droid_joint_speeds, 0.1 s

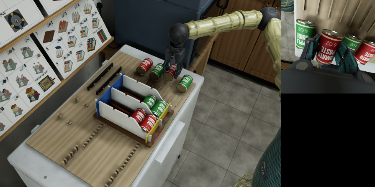R joints 148 87 35 120 -86 -92 -35, 547 -518 938, 0 -1 -100, 92 -39 1, 53. Torso joints 576. Camera 600 485 1884, 6 -66 -75, -99 -14 4

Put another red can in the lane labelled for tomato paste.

[0.03, -0.30, 0.07, -0.06, 0.27, 0.05, 0.11, 0.62, 0.000]
